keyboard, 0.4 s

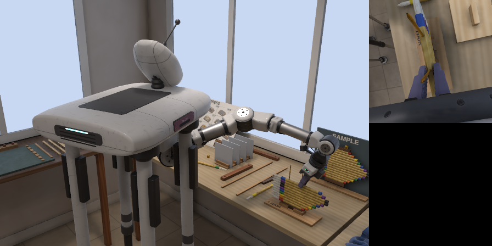R 497 734 1290, -26 92 28, 74 1 67, 13. Base. Camera 1665, 0 33 94, 100 1 0

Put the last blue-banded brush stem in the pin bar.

> z13
